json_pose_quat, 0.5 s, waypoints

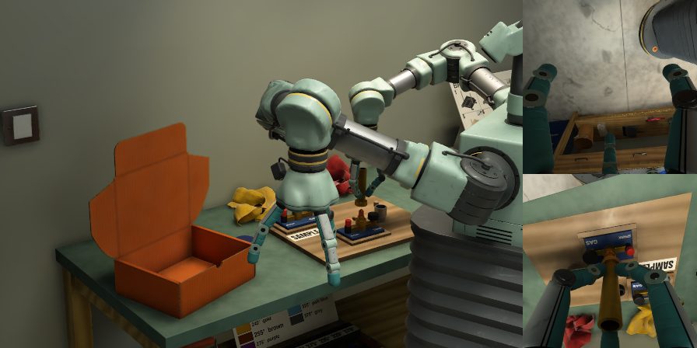R 462 -210 135, 0 -1 -100, 90 44 0, 14, tips 0 -14 146, 13 8 146, -14 9 146. L 183 581 334, 0 0 -100, 0 -100 0, 142, tips 0 82 147, 71 -41 147, -71 -41 147. Base. Camera -419 1669 913, 50 -80 -33, -85 -53 0
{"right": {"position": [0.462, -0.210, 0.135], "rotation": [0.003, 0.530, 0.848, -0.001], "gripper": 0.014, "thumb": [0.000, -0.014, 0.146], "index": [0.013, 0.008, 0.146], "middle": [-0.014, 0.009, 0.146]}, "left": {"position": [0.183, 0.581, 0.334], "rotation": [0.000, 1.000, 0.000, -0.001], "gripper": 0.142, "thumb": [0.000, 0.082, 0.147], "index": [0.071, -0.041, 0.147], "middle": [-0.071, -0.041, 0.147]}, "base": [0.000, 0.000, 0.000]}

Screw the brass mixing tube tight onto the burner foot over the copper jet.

{"right": {"position": [0.462, -0.212, 0.124], "rotation": [0.001, 0.502, 0.865, 0.001], "gripper": 0.000, "thumb": [0.000, -0.001, 0.140], "index": [-0.002, -0.001, 0.137], "middle": [0.002, -0.001, 0.136]}}
